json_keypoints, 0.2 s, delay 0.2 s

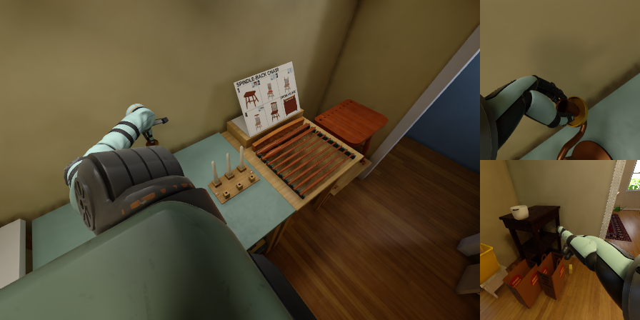R 276 -707 337, 74 6 -66, 8 -100 0, 0, tips 54 81 67, 19 68 88, 4 70 94. L 64 798 201, -3 -2 -100, 12 -99 2, 24, tips 14 -21 105, 20 -58 105, 5 -57 105. Base. Head 54 50. Camera 36 62 785, 37 52 -77, 81 -59 0
{"right": {"points": [186.7, -715.1, 417.1, 275.2, -697.5, 337.3, 276.9, -717.5, 337.3], "thumb": [54.4, 80.5, 67.3], "index": [19.0, 67.9, 88.1], "middle": [4.2, 70.4, 93.7]}, "left": {"points": [67.1, 800.6, 320.8, 66.2, 776.4, 201.3, 61.1, 819.8, 200.5], "thumb": [13.6, -20.9, 104.8], "index": [19.8, -57.5, 105.3], "middle": [5.3, -57.0, 105.4]}, "base": [0.0, 0.0, 0.000], "head": [0.943, 0.873]}

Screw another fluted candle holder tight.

{"right": {"points": [187.5, -714.4, 417.5, 275.9, -696.9, 337.6, 277.5, -716.8, 337.6], "thumb": [54.0, 80.8, 67.1], "index": [19.1, 68.0, 88.1], "middle": [4.3, 70.1, 93.8]}, "left": {"points": [66.6, 800.8, 321.2, 54.2, 787.6, 201.8, 73.1, 809.0, 200.8], "thumb": [13.7, -31.0, 102.7], "index": [18.9, -52.0, 104.4], "middle": [5.4, -52.8, 104.2]}, "base": [0.1, 0.1, 0.000], "head": [0.942, 0.873]}
